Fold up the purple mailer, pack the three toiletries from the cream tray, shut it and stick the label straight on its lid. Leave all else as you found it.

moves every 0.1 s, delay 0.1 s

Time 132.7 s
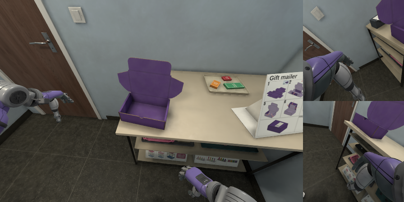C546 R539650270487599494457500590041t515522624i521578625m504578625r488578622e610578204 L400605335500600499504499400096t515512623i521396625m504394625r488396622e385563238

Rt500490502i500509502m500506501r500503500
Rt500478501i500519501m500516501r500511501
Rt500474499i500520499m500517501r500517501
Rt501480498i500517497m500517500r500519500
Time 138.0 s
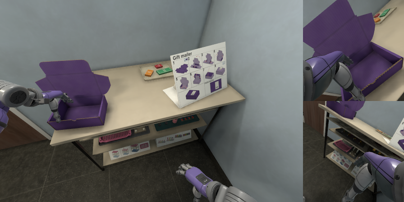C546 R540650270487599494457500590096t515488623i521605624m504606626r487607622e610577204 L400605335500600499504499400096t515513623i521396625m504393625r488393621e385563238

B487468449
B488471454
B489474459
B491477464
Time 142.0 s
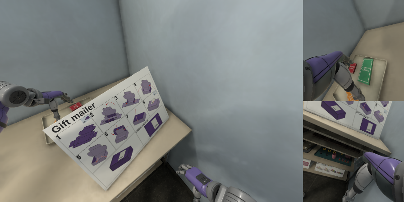C546 R540650270487599494457500590096t515488623i521605624m504606626r487607622e610578204 L400605335500600499504499400096t515513623i521396625m504393625r488393621e385563238

L497504508501507503500t500493502i500502501m500503500r500504500
L495508516502514506500t500487502i500508501m500509500r500509500
L494510520503517507500t500485501i500511500m500512500r500513500
L494510520503517507500i500510500m500512500r500512500
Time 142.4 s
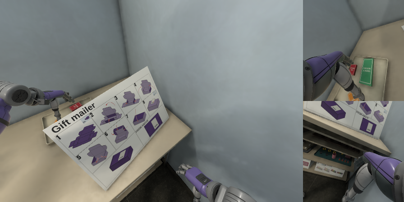C546 R540650270487599494457500590096t515488623i521605624m504606626r487607622e610578204 L398606339496600501493501400093t515506625i521400626m504397625r488398621e386563241

L494509519503517507500t500498499i500502499m500505500r500506500
L494509519503517507500t499500500m499500500r500503500
L494510519503516507500i500501500m500502500
L493510519504516507500t500499500
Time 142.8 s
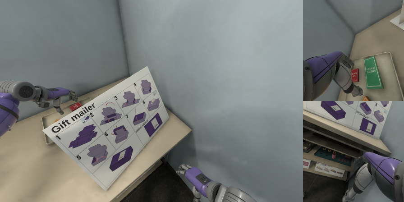C546 R540650270487599494457500590096t515488623i521605624m504606626r487607622e610578204 L395611348487599507468502405075t515498624i521407625m504407625r488408621e389565248

L494510519503517507500
L493510519503517507500i500501500
L493510520503517508500
L494509518503516507500
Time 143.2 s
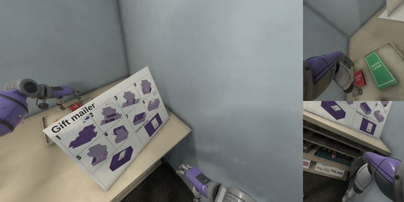C546 R540650270487599494457500590096t515488623i521605624m504606626r487607622e610578204 L392615356480597516445502417072t515497624i521409625m504409625r488409621e394567257

L497506511502511504500
L499502503501504502500
hold
hold
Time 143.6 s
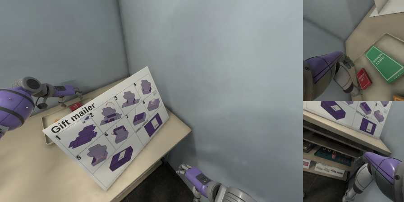C546 R540650270487599494457500590096t515488623i521605624m504606626r487607622e610578204 L390618361476595522432500426072t515497624i521410625m504409625r488409621e398567263

hold
hold
L499500500
hold
hold
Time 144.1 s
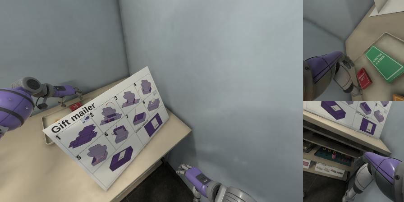C546 R540650270487599494457500590096t515488623i521605624m504606626r487607622e610578204 L390618361476595522432500426072t515497624i521410625m504409625r488409621e397567263

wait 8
L500511499500499500500
L501522498500498500500
L501523498
L501517500
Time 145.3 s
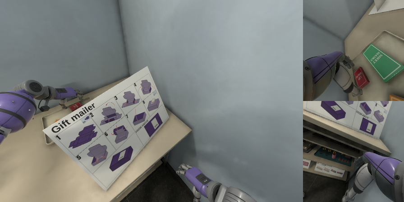C546 R540650270487599494457500590096t515488623i521605624m504606626r487607622e610578204 L390622361476595522434500425072t515497624i521410625m504409625r488409621e399569263

L500510500
hold
hold
hold
hold
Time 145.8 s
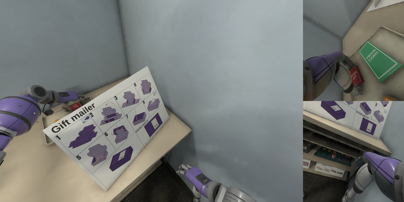C546 R540650270487599494457500590096t515488623i521605624m504606626r487607622e610578204 L390627361476595522434500425072t515497624i521410625m504409625r488409621e400570263

hold
Lt500498500i500501500m500502500r500502500
Lt500492500i500507500m500507500r500508500
Lt500488500i500512500m500512500r500512500
Lt500496500i500502500m500501500r500505500
Lt500488499i500505499m500503499r500504500
Lt501479497i500509499m500504499
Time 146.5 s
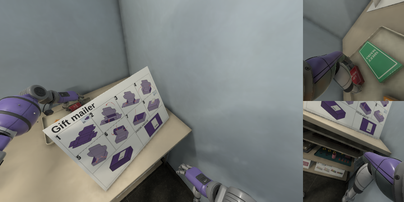C546 R540650270487599494457500590096t515488623i521605624m504606626r487607622e610578204 L390627361476595522434500425058t515490624i521417626m504417626r488419621e400570263

Lt501477497i499513499m500507499
Lt502478497i499516499m500509499
Lm500510499r500503500
Lt502478496
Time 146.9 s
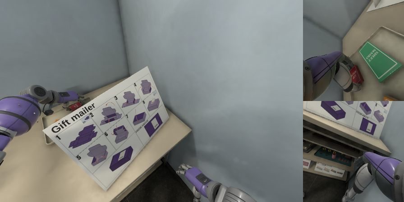C546 R540650270487599494457500590096t515488623i521605624m504606626r487607622e610578204 L390627361476595522434500425055t515486624i521417625m504416625r488420621e400570263

hold
hold
L500499500
L500489500
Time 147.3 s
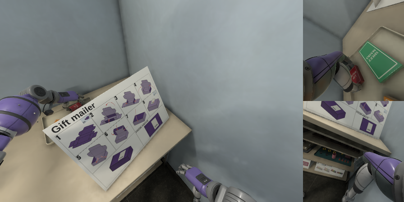C546 R540650270487599494457500590096t515488623i521605624m504606626r487607622e610578204 L390627361476595522434500425054t515486624i521417625m504417625r488423621e400570263

L500477500
L500468496500497500500
L500466491500493500500
L500473483500488500500
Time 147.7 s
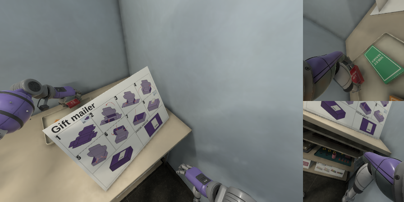C546 R540650270487599494457500590096t515488623i521605624m504606626r487607622e610578204 L391617359475594521436500423054t515486624i521417625m504417625r488423621e397568261

L500484477500484500500
L501490475500482499500
L502490473500481499500
L502491474500481499500
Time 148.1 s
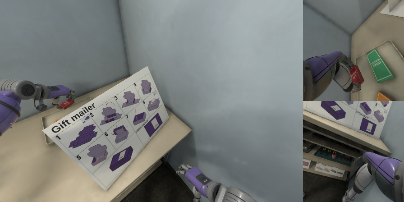C546 R540650270487599494457500590096t515488623i521605624m504606626r487607622e610578204 L391609350470594515456500410054t515486624i521417625m504417625r488423621e389564250

L501491474500480500500t500477496
L501491474500480500500
L501491474500481499500
L500491474499481499500
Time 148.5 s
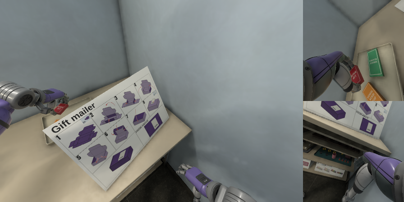C546 R540650270487599494457500590096t515488623i521605624m504606626r487607622e610578204 L391605338467594506484501401054t515486624i521417625m504417626r488423621e384560240

L500491474499481500500
L500494482499486500500
L500498493
hold
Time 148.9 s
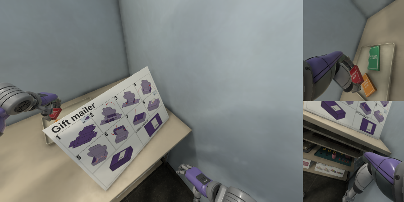C546 R540650270487599494457500590096t515488623i521605624m504606626r487607622e610578204 L391602329467595498507501400054t514486624i521417625m504417626r488423621e382559235

hold
hold
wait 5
B496500500
B489499501
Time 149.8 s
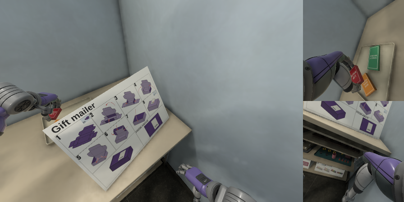C546 R540650270487599494457500590096t515488623i521605624m504606626r487607622e610578204 L391602329468595498507500400054t514486624i521417625m504417626r488423621e383559235

B480499502
B471499503
B461498504
B454497504
